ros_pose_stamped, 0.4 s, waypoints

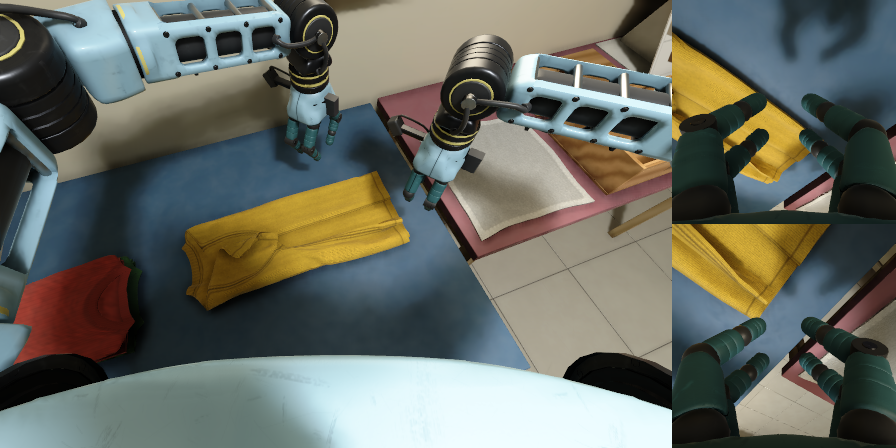R 420 -159 871, 1 0 -100, 85 -52 1, 29, tips 18 -23 131, 19 22 131, -19 22 131, -19 -22 131. L 531 39 871, 0 0 -100, 85 -52 0, 29, tips 19 22 131, 19 -23 131, -19 -22 131, -19 23 131. Base. Head 0 62. Camera 119 -1 1309, 47 0 -88, 0 -100 0
right_pose: {position: {x: 0.4198, y: -0.1593, z: 0.8706}, orientation: {x: 0.873, y: 0.488, z: 0.002, w: 0.003}}
right_gripper: {position: 0.0289}
right_thumb: {thumb_x: 0.0185, thumb_y: -0.0226, thumb_z: 0.1310}
right_index: {index_x: 0.0186, index_y: 0.0225, index_z: 0.1312}
right_middle: {middle_x: -0.0186, middle_y: 0.0224, middle_z: 0.1308}
right_ring: {ring_x: -0.0186, ring_y: -0.0221, ring_z: 0.1309}
left_pose: {position: {x: 0.5310, y: 0.0388, z: 0.8715}, orientation: {x: 0.873, y: 0.488, z: 0.001, w: 0.000}}
left_gripper: {position: 0.0286}
left_thumb: {thumb_x: 0.0187, thumb_y: 0.0223, thumb_z: 0.1306}
left_index: {index_x: 0.0186, index_y: -0.0225, index_z: 0.1311}
left_middle: {middle_x: -0.0186, middle_y: -0.0222, middle_z: 0.1308}
left_ring: {ring_x: -0.0186, ring_y: 0.0226, ring_z: 0.1310}
base: {forward: 0.0000, left: 0.0000, turn_left: 0.000}
head: {pan: -0.002, tilt: 1.077}

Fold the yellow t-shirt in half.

right_pose: {position: {x: 0.3752, y: -0.1428, z: 0.8366}, orientation: {x: 0.968, y: 0.251, z: -0.001, w: 0.001}}
right_gripper: {position: 0.0292}
right_thumb: {thumb_x: 0.0185, thumb_y: -0.0228, thumb_z: 0.1311}
right_index: {index_x: 0.0186, index_y: 0.0221, index_z: 0.1305}
right_middle: {middle_x: -0.0186, middle_y: 0.0228, middle_z: 0.1309}
right_ring: {ring_x: -0.0186, ring_y: -0.0222, ring_z: 0.1307}
left_pose: {position: {x: 0.5258, y: -0.0549, z: 0.8365}, orientation: {x: 0.968, y: 0.252, z: -0.001, w: -0.001}}
left_gripper: {position: 0.0285}
left_thumb: {thumb_x: 0.0187, thumb_y: 0.0225, thumb_z: 0.1306}
left_index: {index_x: 0.0186, index_y: -0.0223, index_z: 0.1312}
left_middle: {middle_x: -0.0186, middle_y: -0.0230, middle_z: 0.1312}
left_ring: {ring_x: -0.0186, ring_y: 0.0230, ring_z: 0.1310}
base: {forward: -0.0001, left: -0.0001, turn_left: 0.000}
